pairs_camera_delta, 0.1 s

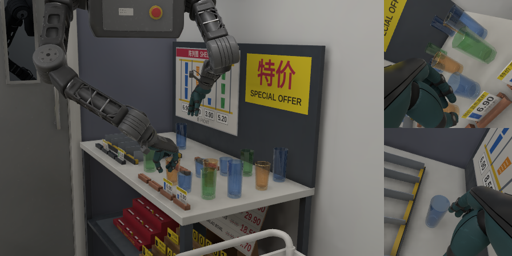R 7 -66 1928, -17 98 2, -24 -6 97, 96, tips 15 -12 123, 21 106 124, 4 106 125, -13 107 122. L -90 134 1428, -8 80 59, -88 21 -42, 14, tips 15 -32 124, 24 -61 125, 6 -61 125, -10 -40 66. Base. Camera 519, 1 -98 -20

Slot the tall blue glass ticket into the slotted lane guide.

R: position x=-1 y=+0 z=+1 rotation rx=+0.1 ry=+0.0 rz=+0.1 | L: position x=+4 y=+14 z=-7 rotation rx=+0.1 ry=+0.1 rz=+0.8 grip=+1 thumb thumb_x=+0 thumb_y=+0 thumb_z=+0 index index_x=+0 index_y=+0 index_z=+0 middle middle_x=+0 middle_y=+0 middle_z=+0 ring ring_x=+0 ring_y=+0 ring_z=-1
